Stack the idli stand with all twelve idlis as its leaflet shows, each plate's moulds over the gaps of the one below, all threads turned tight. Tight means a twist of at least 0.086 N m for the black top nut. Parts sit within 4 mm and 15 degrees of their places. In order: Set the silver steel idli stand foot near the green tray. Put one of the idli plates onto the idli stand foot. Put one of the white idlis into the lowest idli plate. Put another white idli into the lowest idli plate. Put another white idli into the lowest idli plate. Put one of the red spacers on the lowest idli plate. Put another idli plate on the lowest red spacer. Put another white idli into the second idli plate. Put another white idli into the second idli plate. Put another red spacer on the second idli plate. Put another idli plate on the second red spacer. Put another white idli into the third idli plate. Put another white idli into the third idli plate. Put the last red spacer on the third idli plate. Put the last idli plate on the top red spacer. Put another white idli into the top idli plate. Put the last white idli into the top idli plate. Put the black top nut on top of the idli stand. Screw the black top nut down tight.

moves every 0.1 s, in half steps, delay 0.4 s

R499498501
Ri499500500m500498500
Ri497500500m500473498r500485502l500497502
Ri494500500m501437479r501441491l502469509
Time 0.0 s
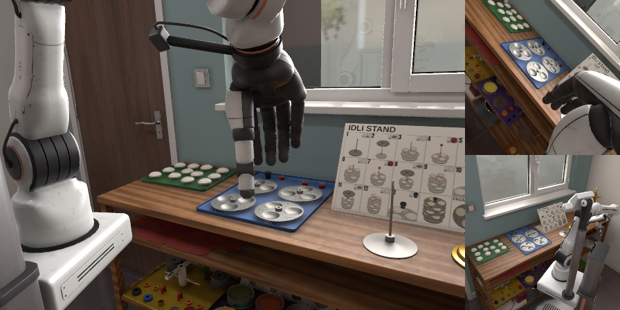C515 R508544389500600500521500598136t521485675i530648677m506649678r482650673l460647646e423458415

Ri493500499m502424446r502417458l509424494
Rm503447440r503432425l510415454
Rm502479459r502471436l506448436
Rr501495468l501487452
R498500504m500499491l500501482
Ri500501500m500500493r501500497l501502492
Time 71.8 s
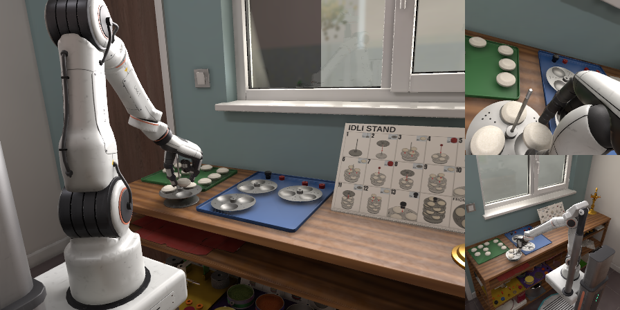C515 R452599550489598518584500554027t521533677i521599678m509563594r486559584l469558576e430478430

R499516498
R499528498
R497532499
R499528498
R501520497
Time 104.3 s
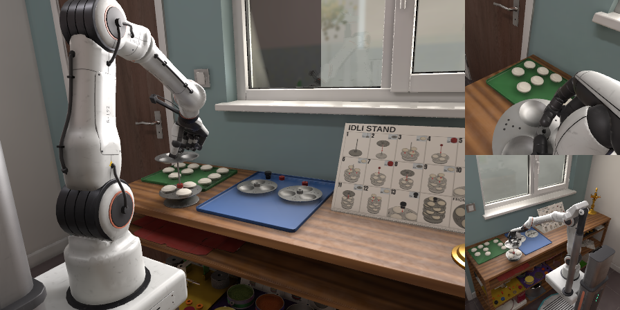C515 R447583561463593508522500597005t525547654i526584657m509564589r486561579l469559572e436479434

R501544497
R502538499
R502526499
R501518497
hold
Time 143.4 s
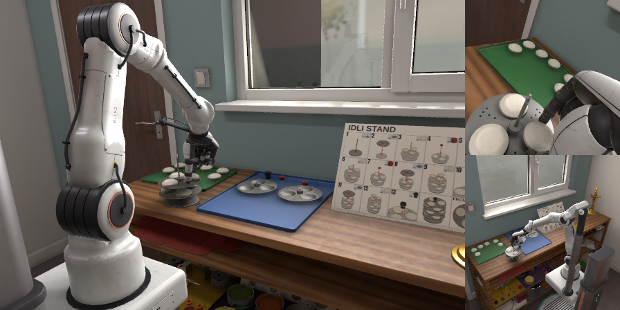C515 R459598559479598503513500599029t522532676i522601678m509563594r486559584l469558576e440482442

Rt500493500m500499508r500497505l500500504
Rm500500508r500497505l500501504
Rm500500506r500498504l500501504
Rr500500503
hold
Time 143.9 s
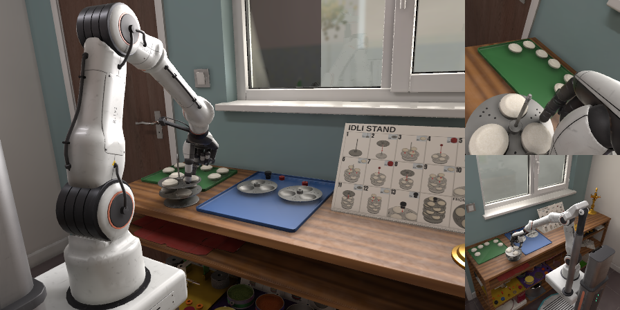C515 R459598559479598503513500599038t521526676i522608678m509562597r486558585l469557577e440482442

R501490497r500501502l501499501
R501476497r500501502
R512462500500504500500r500501502l501499501
R533454503500514500500m500500501
R551456506500524500500l500499501
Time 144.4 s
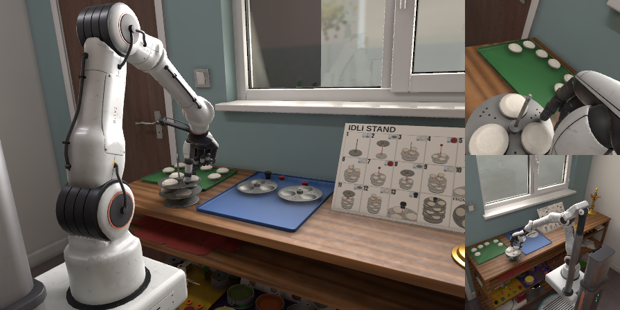C515 R459598559479598503513500599042t521522676i522610678m509562605r486556591l469558582e440482442

R557466509500530500500
R550476509500526500500
R535484504499518498500l501499501
R520490502501512497500
hold
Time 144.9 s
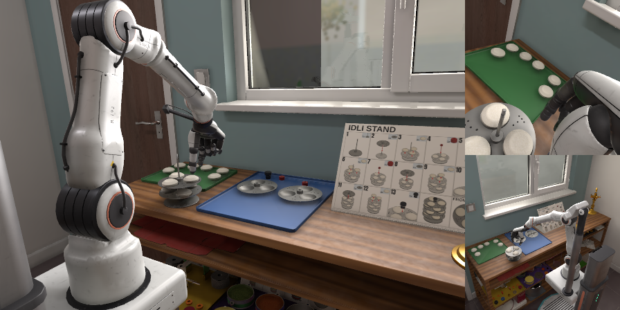C515 R465589560479598505523500597042t521522676i522610678m509562605r486557593l469557583e439481438

R501498497
hold
hold
Rt500498500i500503500
Rt500491502i499512502
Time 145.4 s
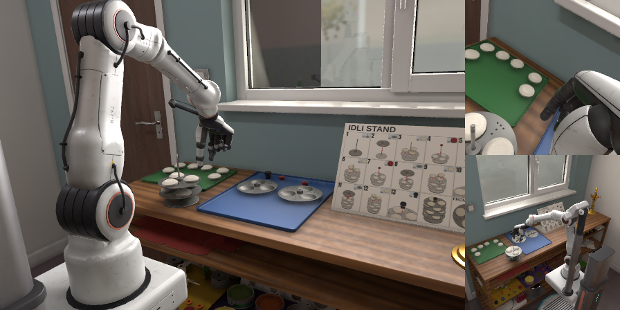C515 R473585562480598508538500593042t521522676i522610678m509562606r486557594l470555585e439480438

Rt500478502i500519502
Rt500471500i500529499
Rt501477498i501525496
Rt500484497
hold
hold
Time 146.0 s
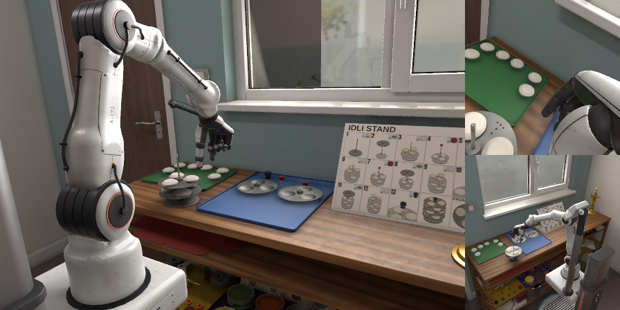C515 R473585562481598508538500593060t521511678i521623680m509562606r486557594l470555585e439480438

hold
hold
R504500500500502500500t500510501i500495500
R510502501500504500500t500516501i500489500
R519506500499506503500t500515501
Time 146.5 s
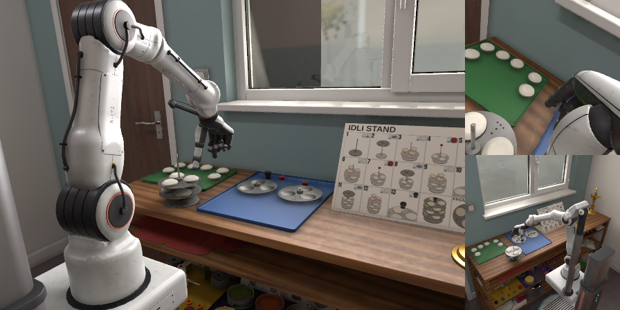C515 R473585562481598508538500593098t521484675i522645677m509562606r486557594l470555585e439480438

R527508502501510502500t500512500i500494498
R535510504501514502500t500513500i500492499
R542512507501516502500t500513500i500487500
R547514508501518502500t500512500i500486500
R547516508501520502500t500510498i499486497
R549514507503520501500t500509493i499487489
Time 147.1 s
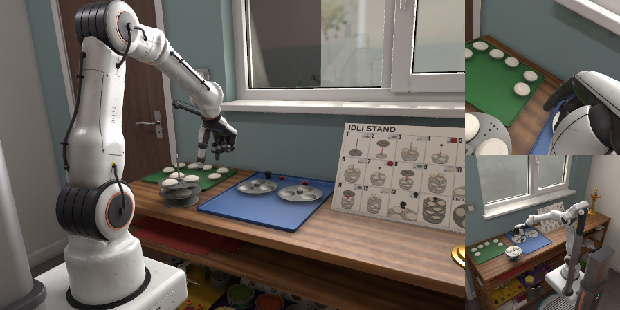C515 R477587563480598509542500591074t522502677i522633678m509562606r486557594l470555585e440481439

R549514507503518501500t500509486i501487482
R547514508503518501500t500507487i502489483
R546516506503520501500t500504491i502490490
R549514507502520499500t502507491i501497497
R549514507502520499500i501497500
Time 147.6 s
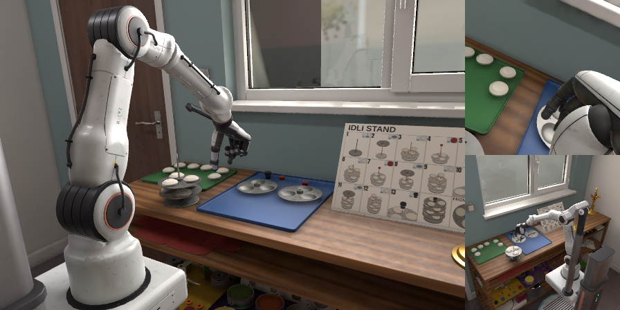C515 R490591565479597513557501582043t522522674i521609673m509562606r486557594l470555585e444483445

R547514508503520501500t501503495i500498500
R549516507503520501500t500501499
R549516507502518499500t500501500
R549514507502518499500t500502500
R548514505503520501500t500504499i500498499m500500499r500500499l500500499
